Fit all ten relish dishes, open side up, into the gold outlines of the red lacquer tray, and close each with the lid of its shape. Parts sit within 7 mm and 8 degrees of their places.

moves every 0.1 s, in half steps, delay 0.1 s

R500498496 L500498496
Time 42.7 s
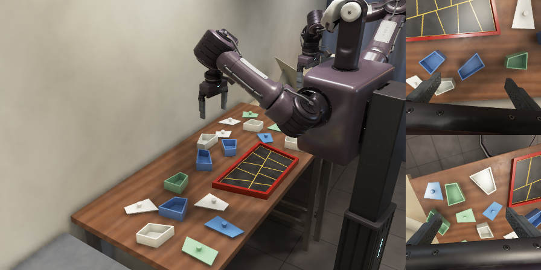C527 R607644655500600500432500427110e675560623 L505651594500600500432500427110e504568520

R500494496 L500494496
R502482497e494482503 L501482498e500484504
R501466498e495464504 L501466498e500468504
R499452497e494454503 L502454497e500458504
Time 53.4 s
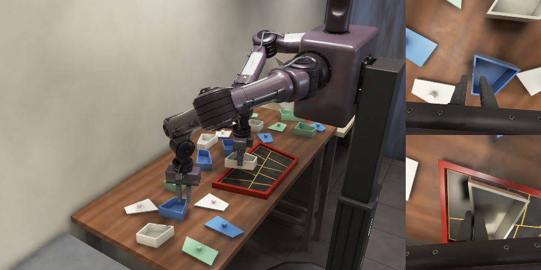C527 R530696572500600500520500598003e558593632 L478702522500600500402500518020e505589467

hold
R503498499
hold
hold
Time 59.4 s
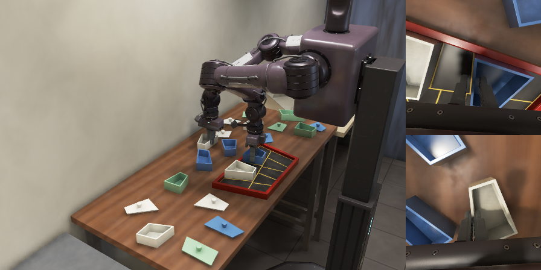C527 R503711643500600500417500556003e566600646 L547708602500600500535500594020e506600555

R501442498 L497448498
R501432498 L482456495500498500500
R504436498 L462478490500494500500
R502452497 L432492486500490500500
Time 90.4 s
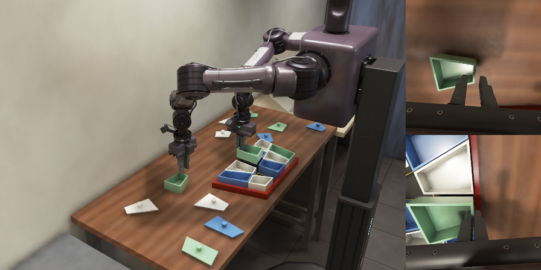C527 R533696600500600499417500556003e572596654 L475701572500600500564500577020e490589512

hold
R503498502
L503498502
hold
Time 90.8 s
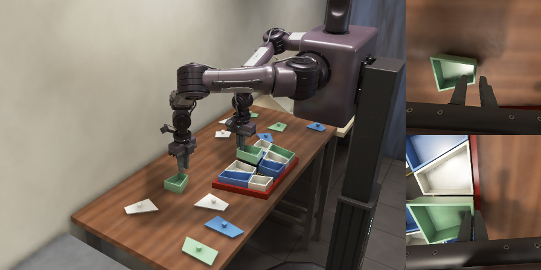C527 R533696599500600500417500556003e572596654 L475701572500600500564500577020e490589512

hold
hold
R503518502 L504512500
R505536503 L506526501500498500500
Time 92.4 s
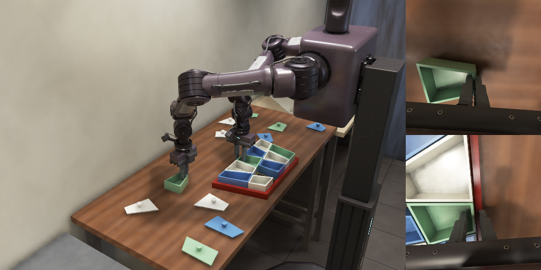C527 R533707600500600500417500555020e571603652 L476710572500600500563500578003e491595515

R514456515500510500500e503484506 L525432496500510500500e497460485
R523478532500518500500e524488527 L551436495498522499500
R536490558499532502500e547490547 L584452495498538499500
R548498578500542500500 L610472494500552500500
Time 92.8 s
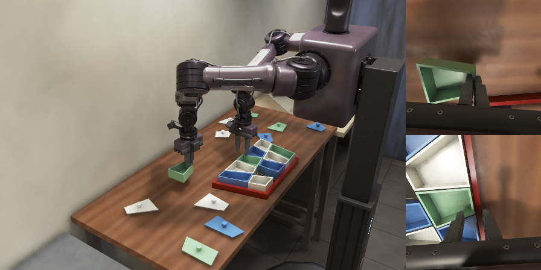C527 R537699607500600500426500567036e578597660 L486696571500600500575500566003e490584510

R551500584500546500500 L620488492500558500500
R550500582500548500500 L622494492500558500500
R550500582500548500500 L622498489500556500500
R550500582500548500500 L620500488500556500500
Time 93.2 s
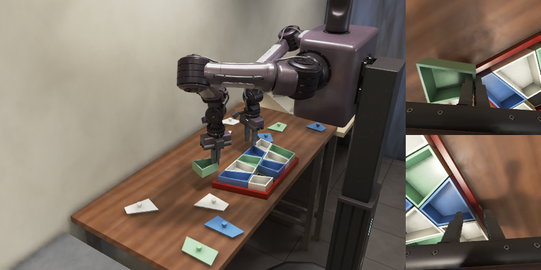C527 R547699624500600500451500587036e591597670 L510694570500600500595500531003e490583511

R550500582500548500500 L621500491498556499500e504504562
R550500582500548500500 L621500491498556499500e508506574
R550500582500548500500 L621500491500558500500e514512584
R550502582501548498500 L620500488500556500500
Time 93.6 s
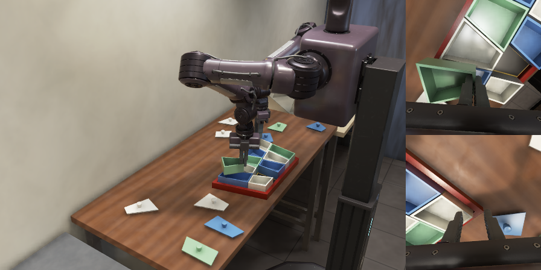C527 R559700645500600499492501600036e615595679 L540695567500600500598500482003e492585528

R546506577501544498500 L614500489500554500500
R542512568500540500500 L603504490500550500500
R529512549502530501500 L576504493501536498500
R518510529502518501500 L545504494501520498500
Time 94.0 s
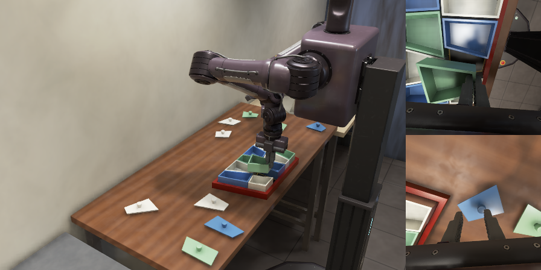C527 R567702659500600499520501598036e627595680 L560695566500600500587500450003e498589545

R508506509501508498500 L519502495501508498500
R500500500
R498498496 L500500496500500500500
hold
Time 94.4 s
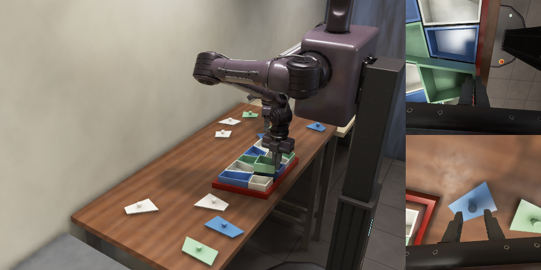C527 R569703662500600500525500597036e630595680 L564696566500600500583500445003e501591550

hold
hold
R502512497 L499516497
R503526495 L496534495
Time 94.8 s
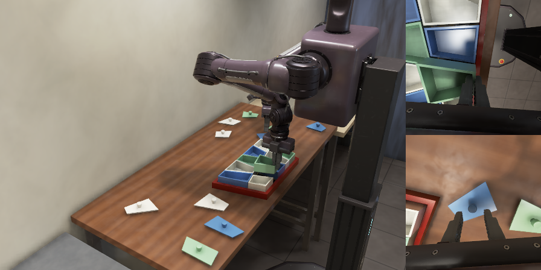C527 R569704662500600500525500597036e630595680 L564696566500600500583500445003e501592550

R502534497e487510499 L496544495
R502536497e482510499 L499546497
R501528498 L501536498
R501518498500500500474 L501524498500502500517
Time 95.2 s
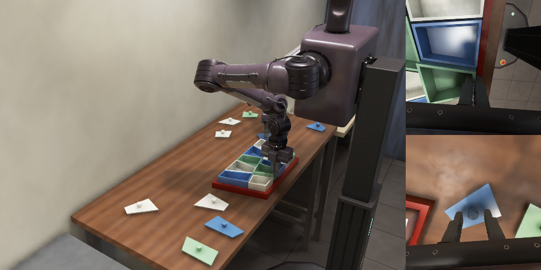C527 R569712662500600500525500597036e626598679 L564707566500600500583500445003e502599550

hold
L502502497
hold
hold
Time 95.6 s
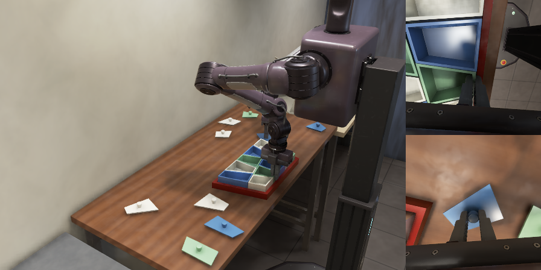C527 R569713662500600500525500597017e626599679 L564708565500600500583500444010e502600550

hold
R501494498 L501494498
R501470498 L501470498
R500444493502504501504 L498448496500498500516
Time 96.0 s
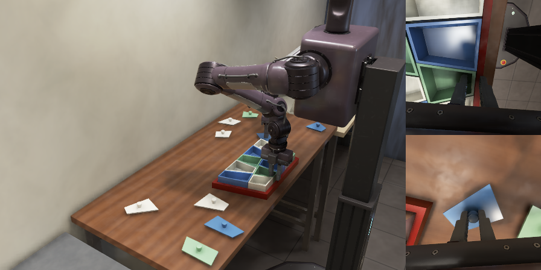C527 R569711662500600500525500597017e627598679 L564705566500600500583500444020e502598550

R500432479502516501500 L479458488500488500500
R498434460500530500500 L458478481500476500500
R494436434498550499500 L429492466500462500500
R491442414500566500500 L408498456500450500500e451490364
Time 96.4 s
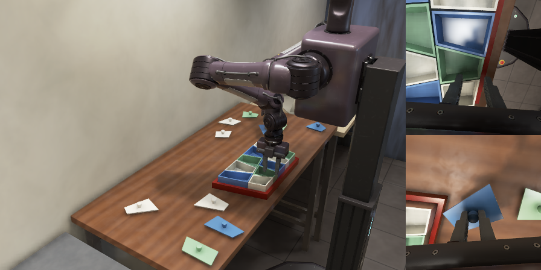C527 R569696654499600500547501588017e629594680 L554699562500600500592500460036e495591538

R491464407501574498500 L406500446500444500500e463514331
R492488405500576500500 L413500439500442500500e487518329
R495498405500578500500 L420500438501442503500e506514337
R497500408500578500500e422510488 L428500436499442502500e523510347
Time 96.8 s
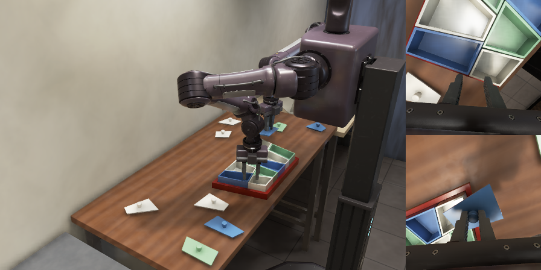C527 R567692635500600500584500554017e622596679 L536699551501600500600499498036e490594509

R494500409500578500500e409496482 L435500428500442500500e538496361
R495500407498578499500e400492473 L440500424499444502500e546486376
R495498407498578499500e398490465 L449500420499444502500e558488386
R493498408500576500500e400490454 L455500417500442500500e571496388
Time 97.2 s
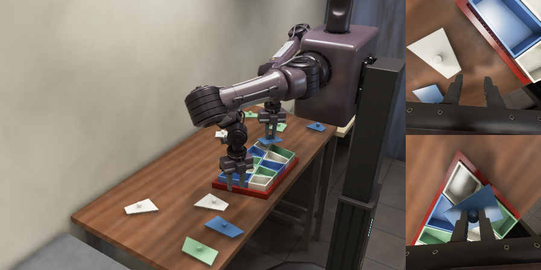C527 R565692615500600500600500498017e602596675 L522699535500600500591500541036e499593477

R495498407500578500500e403500444 L464502410500442500500
R496498410500578500500e408496436 L471504405499442502500
R496498415499574502500e417490432 L478506409499446502500
R495500424499566502500e431496431 L486510416500452500500
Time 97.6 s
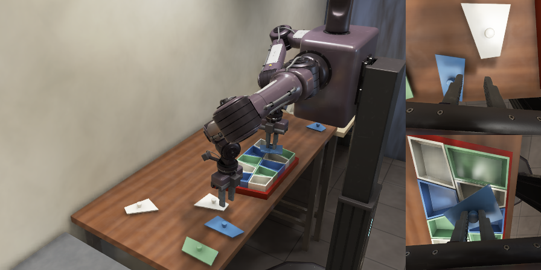C527 R564692594500600501582500443017e580595663 L514700515500600500564500576036e517591454

R498500443498548499500e455504449 L495512437500464500500
R501498466498530499500e474498469 L499510462499478502500
R501498489499516502500e488494484 L500504484
L502500497500498500500
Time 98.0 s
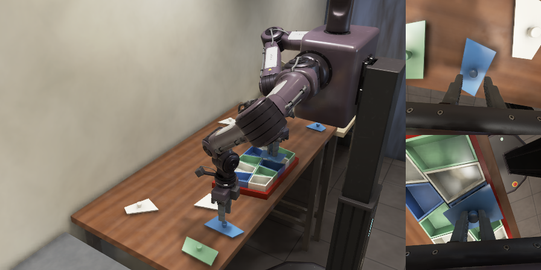C527 R563692583500600500559500419017e568594651 L512703502500600500545500590036e529588445

R502500501
hold
R504500498 L503502499
R501512498 L504512500
